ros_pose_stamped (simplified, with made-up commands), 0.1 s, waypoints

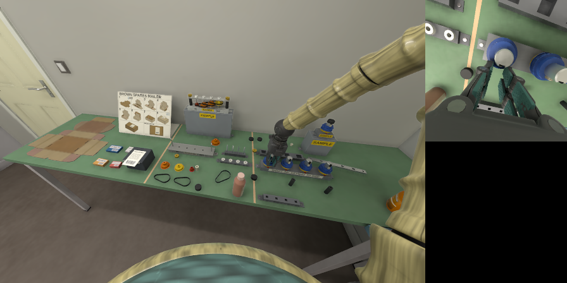R 658 -365 966, 0 0 -100, -24 -97 0, 22. Base. Camera 135 -5 1576, 76 -4 -65, -5 -100 0
pose: {position: {x: 0.6584, y: -0.3651, z: 0.9660}, orientation: {x: 0.993, y: -0.119, z: 0.001, w: 0.002}}
gripper: {position: 0.0222}
base: {forward: 0.0000, left: 0.0000, turn_left: 0.000}

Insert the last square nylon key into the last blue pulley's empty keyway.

pose: {position: {x: 0.6583, y: -0.3651, z: 0.9669}, orientation: {x: 0.993, y: -0.120, z: 0.003, w: 0.003}}
gripper: {position: 0.0283}
base: {forward: -0.0002, left: 0.0000, turn_left: 0.001}
